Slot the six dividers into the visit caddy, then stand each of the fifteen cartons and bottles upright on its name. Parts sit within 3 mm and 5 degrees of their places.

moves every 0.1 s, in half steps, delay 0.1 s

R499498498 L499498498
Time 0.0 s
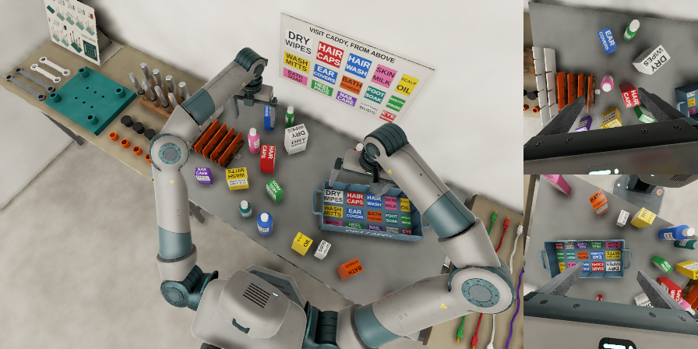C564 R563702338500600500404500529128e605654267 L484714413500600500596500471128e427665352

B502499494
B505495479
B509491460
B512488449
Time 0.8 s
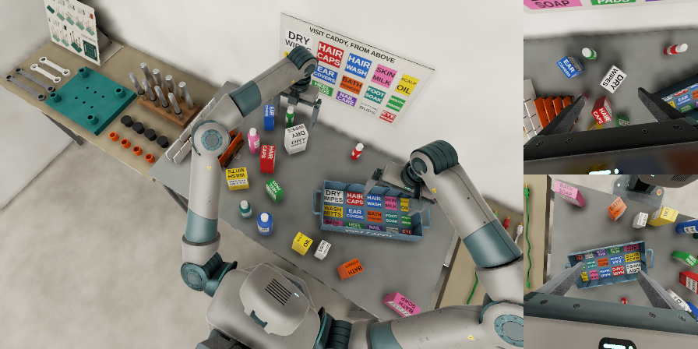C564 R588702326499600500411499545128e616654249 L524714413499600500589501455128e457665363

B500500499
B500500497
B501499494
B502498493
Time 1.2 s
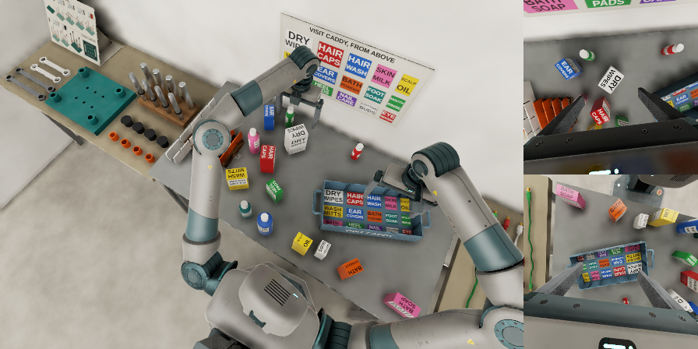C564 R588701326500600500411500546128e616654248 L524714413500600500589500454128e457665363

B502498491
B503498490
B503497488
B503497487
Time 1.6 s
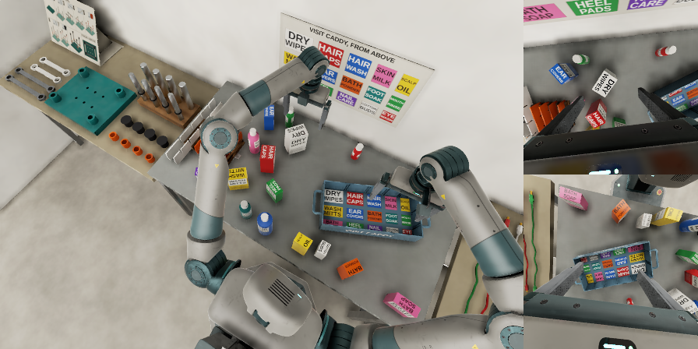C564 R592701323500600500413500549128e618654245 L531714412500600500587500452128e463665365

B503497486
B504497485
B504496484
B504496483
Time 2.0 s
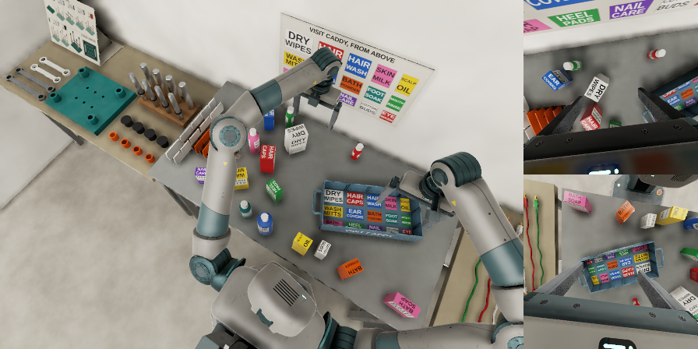C564 R597702319500600500415500552128e620654240 L540714411500600500585500448128e470665366

B504496483
B505496482
B505496482
B504496482
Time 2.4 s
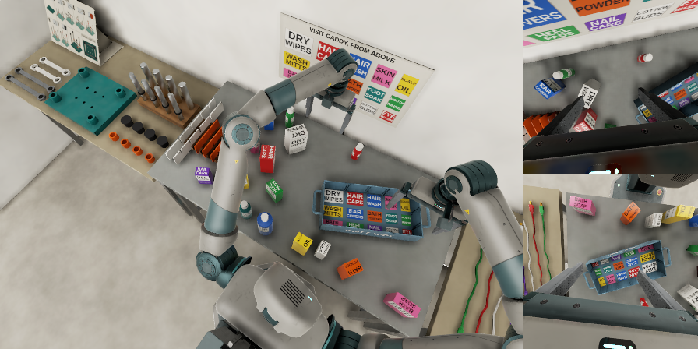C564 R604702314500600500418500557128e622654234 L551714409500600500582500443128e479665368

B504496482
B504496482
B504496483
B504496483
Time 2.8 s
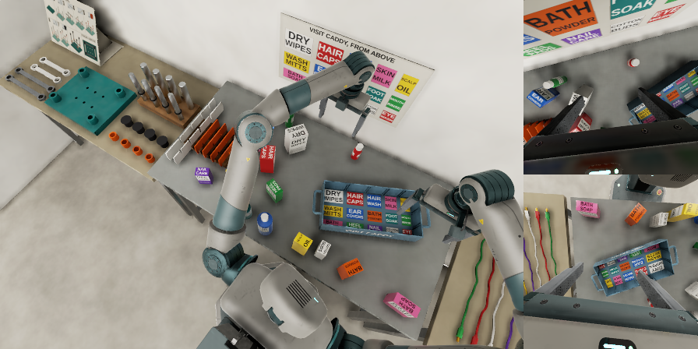C564 R610702309500600500421500561128e624654227 L562714406500600500579500439128e488665369

B504496484
B504497485
B504497487
B503497487
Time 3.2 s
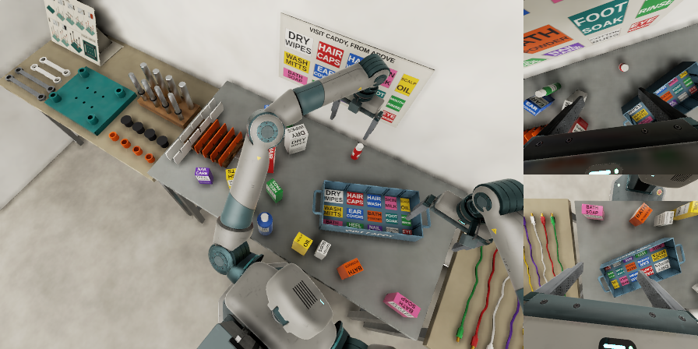C564 R615702304500600500423500564128e625654222 L572714404500600500577500436128e496665370

B503497489
B502498490
B502498492
B501499493
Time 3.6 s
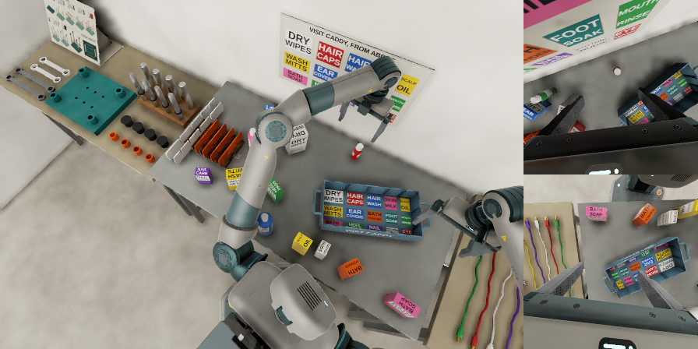C564 R618702301500600500425500567128e626654218 L578714401500600500575500433128e501665370

B501499495
hold
hold
B501500499
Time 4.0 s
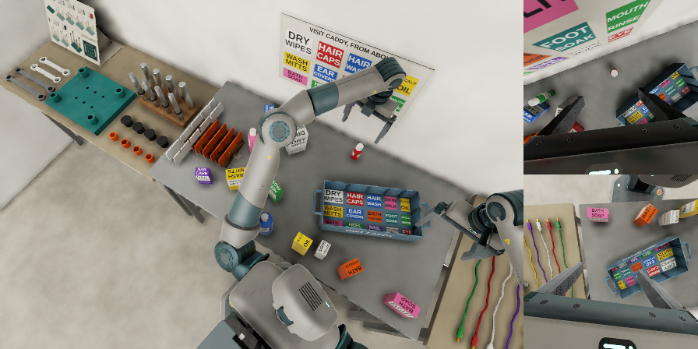C564 R619702300500600500426500567128e626654217 L580714401500600500574500433128e502665370

B501499497
B501499496
B501499495
B502499494
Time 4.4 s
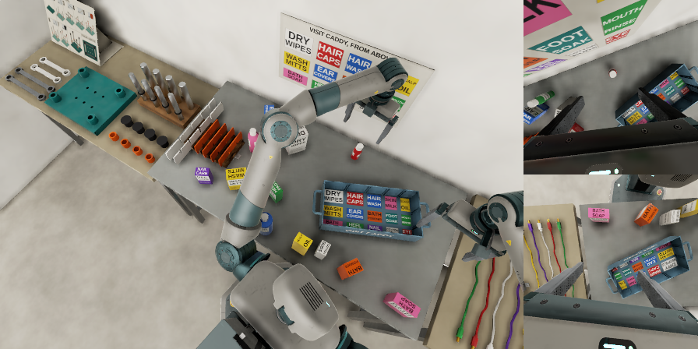C564 R620702299500600500427500568128e626654216 L582714400500600500573500432128e504665370

B502498493
B502498492
B502498492
B502498492
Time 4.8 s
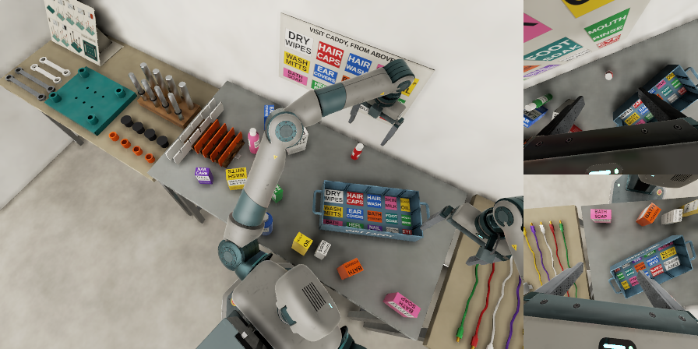C564 R622702296500600500428500570128e627654214 L587714398500600500572500430128e508665370

B502498492
B502499492
B502499493
B501499495
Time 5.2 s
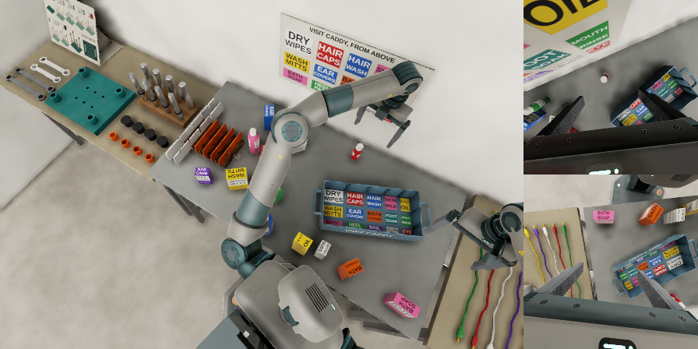C564 R624702294500600500430500571128e627654211 L591714397500600500570500429128e512665370

B501499496
hold
hold
hold
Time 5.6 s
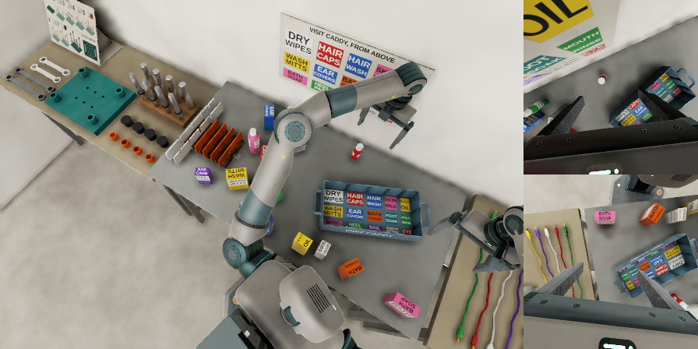C564 R625702293500600500430500572128e627654210 L593714396500600500570500428128e513665370

hold
hold
B500498499
B500489493
B501475484
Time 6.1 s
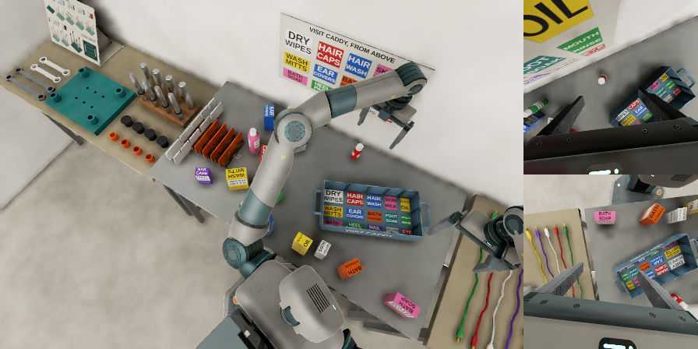C564 R626701291500600499431501572128e628654208 L594714395500600500569500428128e515665369

B501464478
B501463477
B500473483
hold
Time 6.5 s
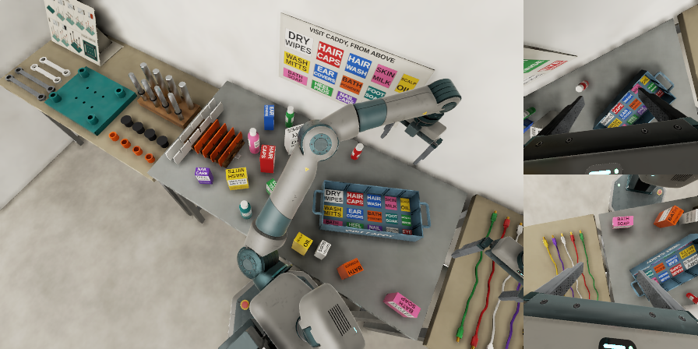C564 R640702272499600500435499576128e636654191 L615714377499600501565501424128e533665358

hold
hold
hold
hold
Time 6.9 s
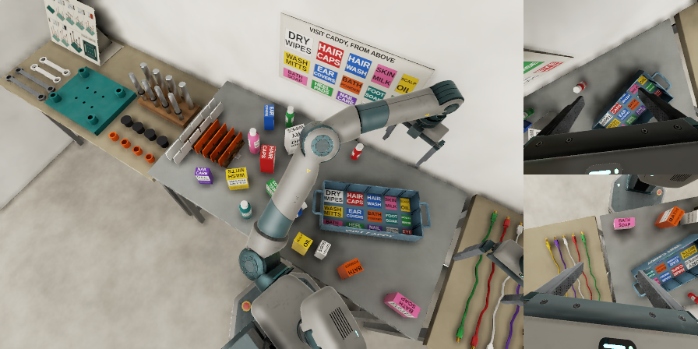C564 R638701274500600499435501576128e635654191 L612714380500600500565500424128e532665358

hold
hold
hold
hold
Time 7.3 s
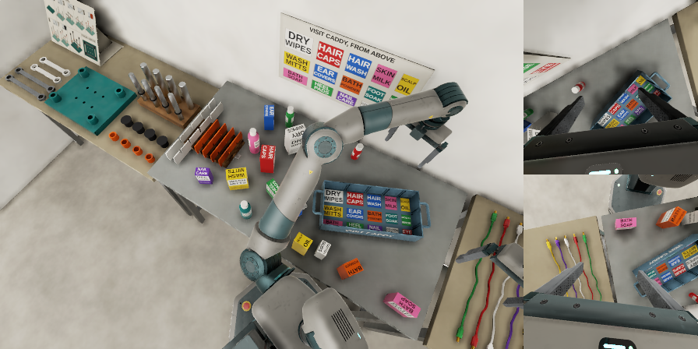C564 R639702273500600500435500576128e636654190 L613714378500600500565500424128e533665358

hold
hold
hold
B500503503
B500510508
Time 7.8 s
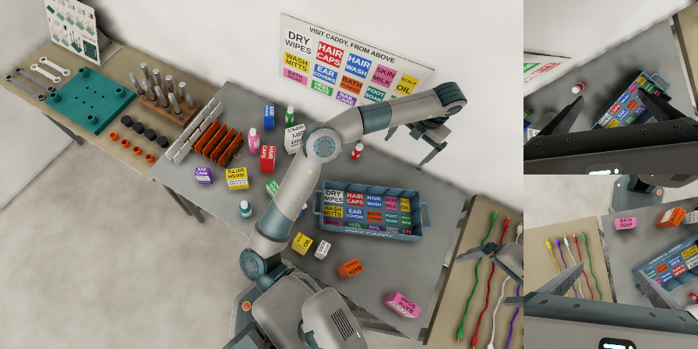C564 R639702274500600500435500576128e635654191 L613714379500600500565500424128e532665358

B500520515
B500530522
B499538529
B499545534
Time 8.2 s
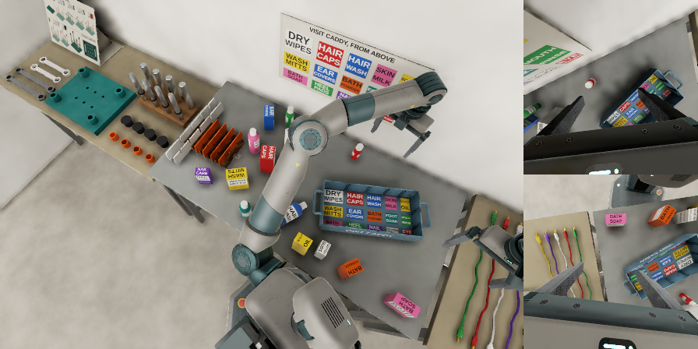C564 R628702290500600500431500572128e630654207 L596714393500600500569500428128e517665368

B498552540
B498558544
B497563549
B497567552
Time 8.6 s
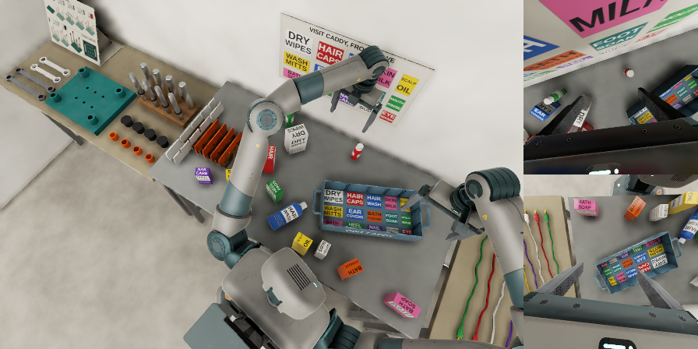C564 R604702321500600500422500563128e616654239 L559714419500600500578500437128e483665384

B497570554
B497571555
B497572556
B497571556
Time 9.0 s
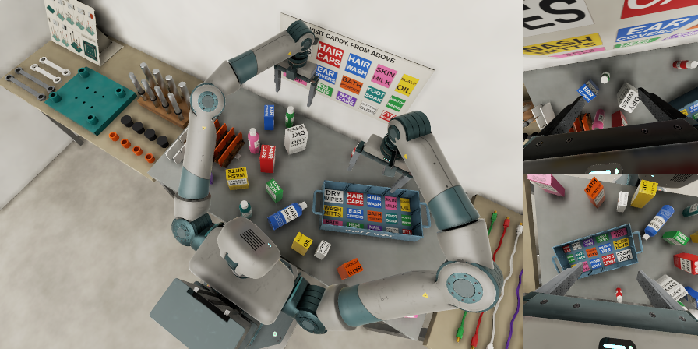C564 R567702356500600500413500549128e593654277 L507714446500600500587500451128e438665398

B497570554
B497567552
B497563549
B498557545
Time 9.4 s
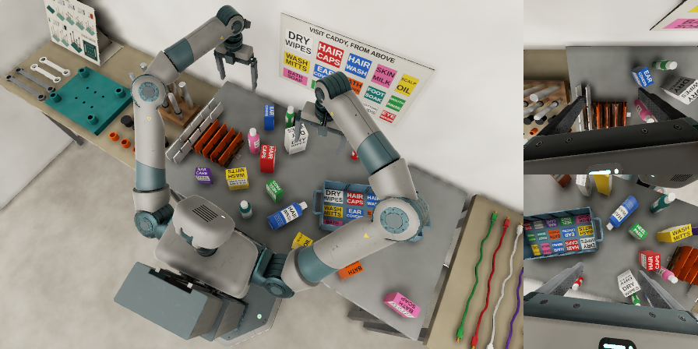C564 R528702383500600500407500535128e565654308 L454714462500600500593500465128e394665405

B498551540
B499544534
B499537528
B500529522
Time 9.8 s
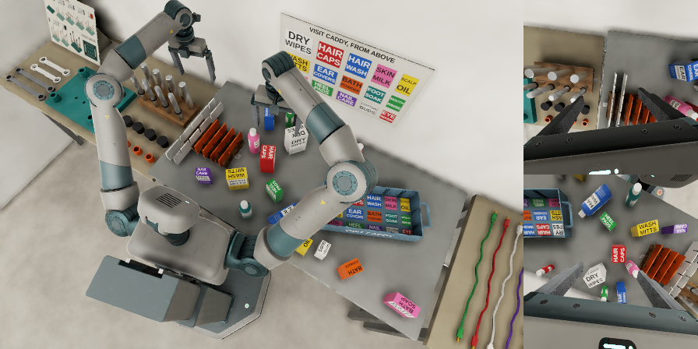C564 R499701397500600500403500526128e544654327 L418714469500600500597500474128e364665406

B500520516
B500510509
hold
hold
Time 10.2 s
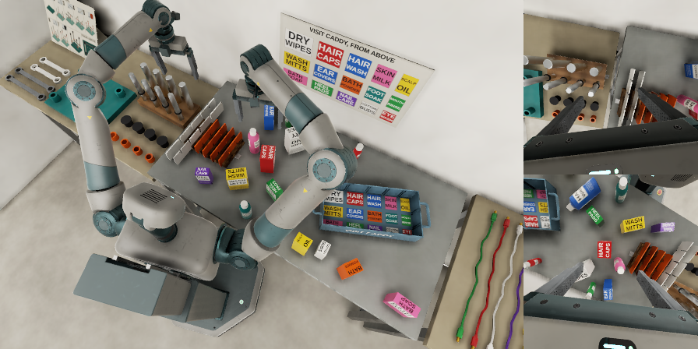C564 R490701401500600500403500523128e537654333 L407714470500600500597500477128e355665405

hold
hold
hold
hold
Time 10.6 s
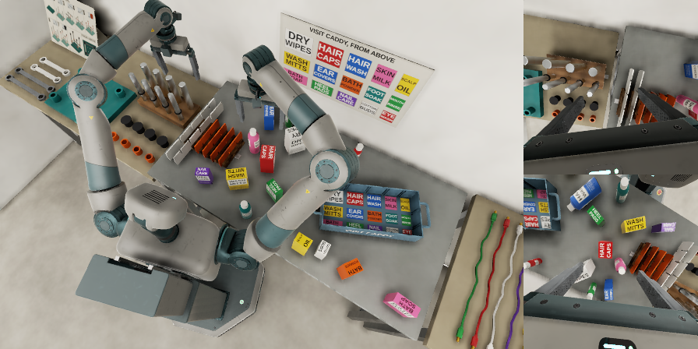C564 R491702401500600500403500523128e538654333 L407714470500600500597500477128e355665405

hold
hold
R482508506500502500460 L483500485
R461518515500504500460 L464500472
R431534528500508500460e460492544 L435502455
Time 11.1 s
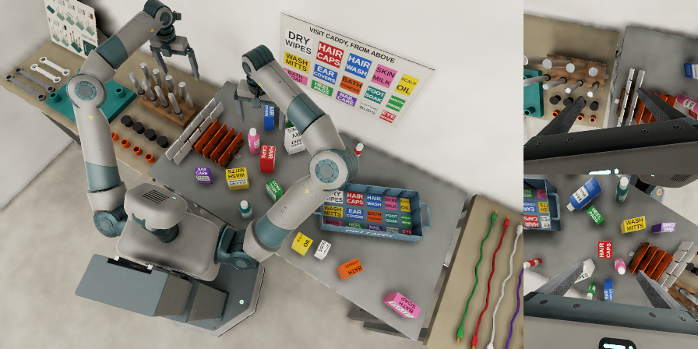C564 R490702402500600500403500523105e536653334 L407714469500600500597500477128e352664404

R411544535500510500460e445488554 L414504439
R399552543500512500460e433490562 L402504430
R394554546500512500475e427494568 L397504425e373508462
R391554547502512500500e423498569 L397504425e375520463
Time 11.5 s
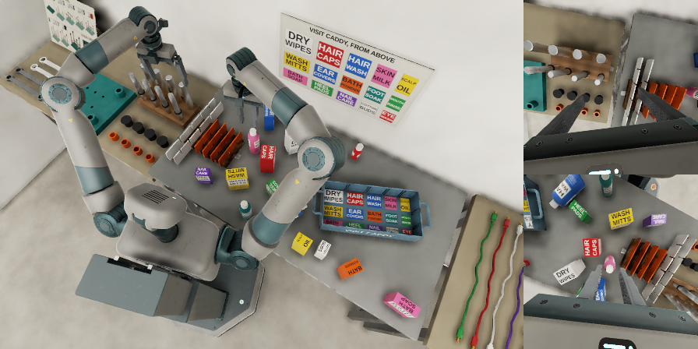C564 R474710408500600499404500529027e525651344 L392715459500600500597500477128e331662397

R391554547502512500500e418500570 L397504425e380522460
R391556547502512500500e417504570 L395504424e388520451
R394556546502512500500e413510569 L398504423e394522447
R394556546501512502500e411514568 L398504423e399528444
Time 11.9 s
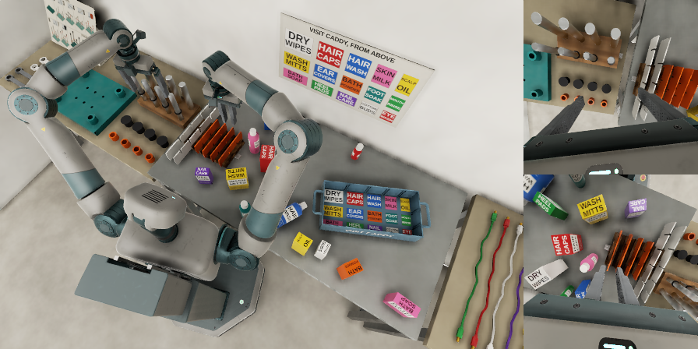C564 R455720417501600499407501536026e511651355 L374716446500600501597500477128e310666388

R396556546501512502500e409520566 L400506423e399544452
R396556546501512502500e405524565 L400504423e399558458
R396556546502512500500e404530563 L400504423e404564457
R394556546502512500500e400536562 L400504423e409560450
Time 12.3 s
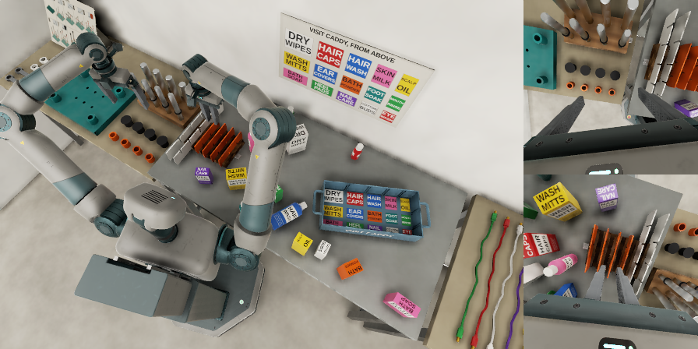C564 R437730425500600499410501543026e494655366 L356717433500600501597500477128e291675379

R396554546502512500500e399540557 L402504424
R405554542502512500500e406542553 L410510432e427572461
R417552535502510500500e418542546 L424516442e438574474
R440544526e440536534 L446518460
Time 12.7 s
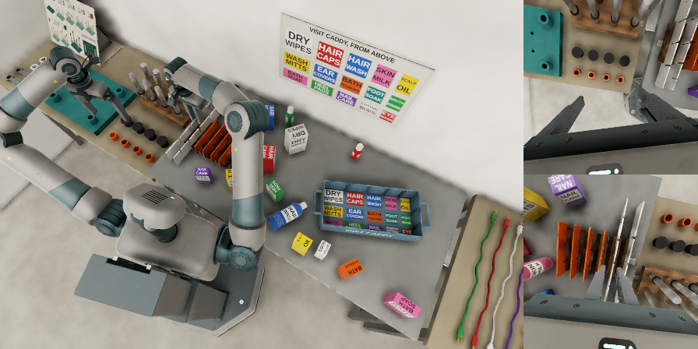C564 R419740433501600500413501549026e477662375 L339719420501600501597500477128e277687370

R463534517501504502500e461528523 L469514474
R482522508 L487506486
R491512502
R496506501
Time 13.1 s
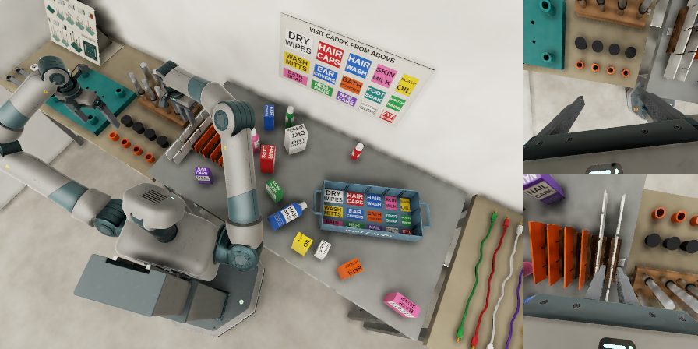C564 R412746436500600500414500552026e472665378 L333722416500600500597500477128e274691369

hold
hold
hold
R501496496
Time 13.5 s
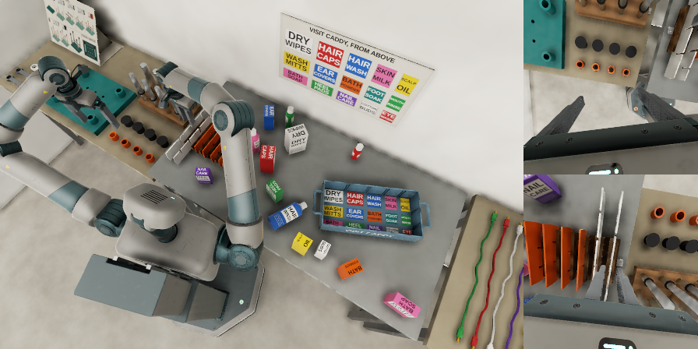C564 R411747437500600500414500552026e472665378 L333722416500600500597500477128e274691369

hold
hold
L503498497
R501496494 L503496495
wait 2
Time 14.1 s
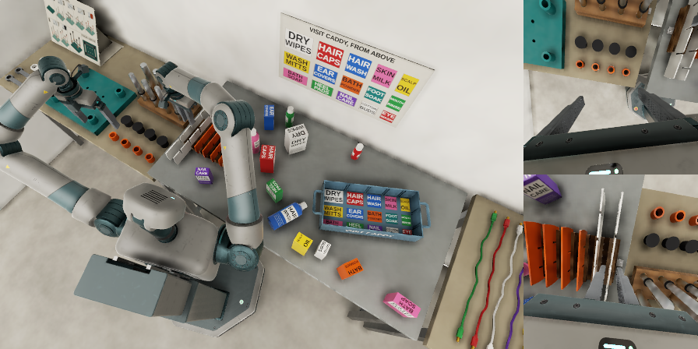C564 R411747436500600500414500552026e472665378 L333722416500600500597500477128e274691369

hold
hold
R502498499500514500500
R502496499500530500500
R502496499500550500500
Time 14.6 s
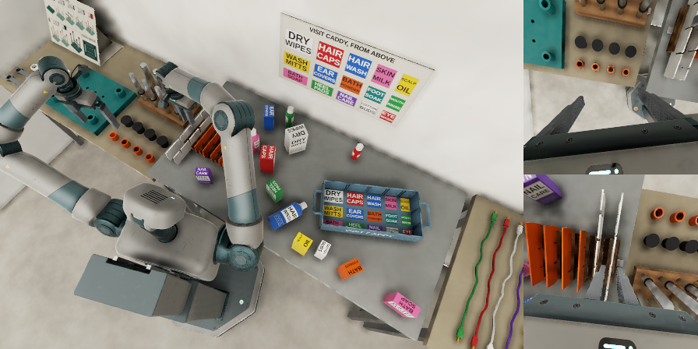C564 R411747436500600500417500555026e472665378 L333721416500600500597500477128e274691369

R501496496500566500500e488496497
R501496496500576500500
R501494496500580500500e499504504
R502494499500580500500
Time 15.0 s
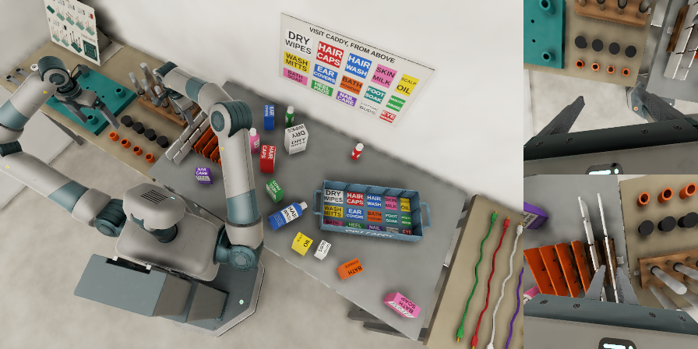C564 R411746436500600500444500583026e470663376 L333721416500600500597500477128e274691369

R502494499500582500500e504508509
R502494499500582500500
R500496498500582500500e498502501
R502496499502582500500e494500499
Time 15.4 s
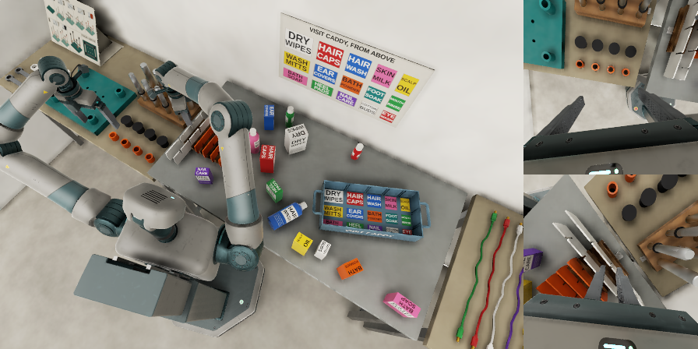C564 R411745436500600500490500600026e470663376 L333721416500600500597500477128e274691369

R500496498502582500500e500506502
R503494497500582500500
R503494497500582500500e499506506
R502494499500582500500e497504505
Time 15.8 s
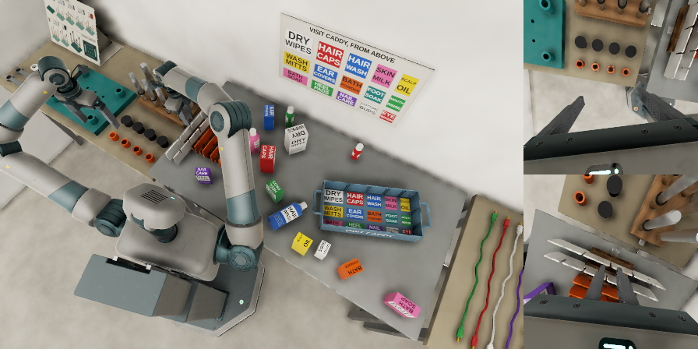C564 R411745436500600500539500592026e470663376 L333721416500600500597500477128e274691369

R500496498500582500500e502508509
R500496498500582500500e497504503
R500496498500580500500
R500494498500580500500e494500500
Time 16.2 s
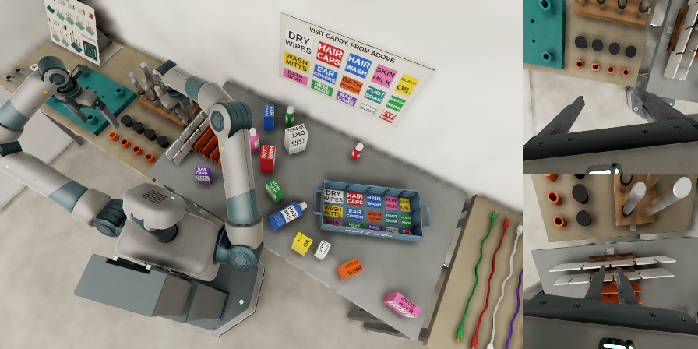C564 R411745436500600500578500562026e470663376 L333721416500600500597500477128e274691369

R501494496502582500500e494500500
R503496497502582500500e503506505
R502496499500582500500
R502496499500582500500e499506506
